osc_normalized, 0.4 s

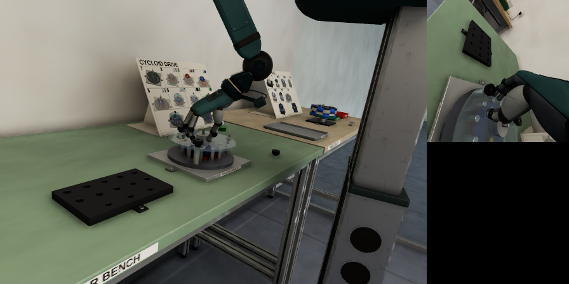R 337 110 88, 17 -20 -96, 76 65 0, 29, tips 15 24 124, 24 68 125, 6 69 125. Base. Camera 16 809 297, 36 -89 -27, -91 -41 12

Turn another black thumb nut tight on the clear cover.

[0.012, 0.014, 0.000, 0.000, 0.000, 0.000, 0.38, 0.000, 0.000, 0.000, 0.000, 0.000, 0.000, 0.000, 0.000, 0.000, 0.000, 0.000, 0.000]
